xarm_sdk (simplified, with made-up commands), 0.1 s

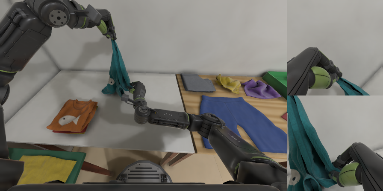R 530 83 895, 66 61 -43, 75 -52 42, 0, tips 15 41 124, 21 50 126, 6 48 126, -13 47 122, -28 49 110. L 572 135 1143, 44 -19 -87, -81 34 -49, 0, tips 12 -48 123, 21 -48 125, 1 -52 126, -13 -47 122, -28 -49 109. Base. Camera 101 1 1297, 66 0 -75, 0 -100 0
right.set_servo_cartesian([529.9, 83.1, 895.1, 135.9, -53.4, 93.2])
right.set_gripper_position(0)
right.move_thumb(15.1, 41.2, 124.1)
right.move_index(21.4, 50.2, 125.6)
right.move_middle(5.8, 48.1, 125.9)
right.move_ring(-12.7, 47.4, 122.0)
right.move_little(-28.1, 49.4, 109.6)
left.set_servo_cartesian([572.3, 134.6, 1142.8, -151.0, -0.3, -113.1])
left.set_gripper_position(0)
left.move_thumb(11.7, -47.6, 122.8)
left.move_index(21.4, -48.5, 125.1)
left.move_middle(1.1, -52.2, 126.5)
left.move_ring(-12.6, -47.3, 121.9)
left.move_little(-27.5, -48.8, 109.2)
base.move(0.0, 0.0, 0.0)

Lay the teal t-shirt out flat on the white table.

right.set_servo_cartesian([530.5, 68.6, 902.9, 136.7, -47.3, 95.1])
right.move_thumb(19.9, 76.5, 104.3)
right.move_index(18.3, 30.2, 115.6)
right.move_middle(4.8, 36.5, 119.1)
right.move_ring(-12.7, 47.3, 122.0)
right.move_little(-28.0, 49.3, 109.7)
left.set_servo_cartesian([571.5, 135.7, 1145.6, -150.8, -0.3, -113.1])
left.set_gripper_position(5)
left.move_thumb(20.3, -79.0, 103.9)
left.move_index(18.5, -28.0, 114.5)
left.move_middle(5.0, -40.0, 119.7)
left.move_ring(-12.6, -48.1, 121.9)
left.move_little(-27.5, -49.5, 109.1)
base.move(-0.1, 0.0, 0.0)
